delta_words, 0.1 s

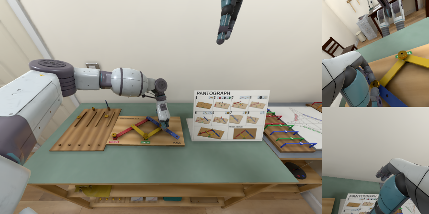R 208 42 433, 0 100 0, 45 0 89, 119, tips 21 -14 152, 30 130 154, 6 130 155. L 9 529 454, 1 100 1, -35 -1 94, 8, tips 24 -37 132, 27 -76 134, 9 -54 83. Base. Camera 570, 0 63 77, 100 0 0

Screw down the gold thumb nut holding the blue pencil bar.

R right 0 tipaway 0t500500500i500500500m500500500 L left 1 down 2 near 1 tipaway 1 cw 29 tipleft 1 close 8t501494498i501505498m500500497 B500500500
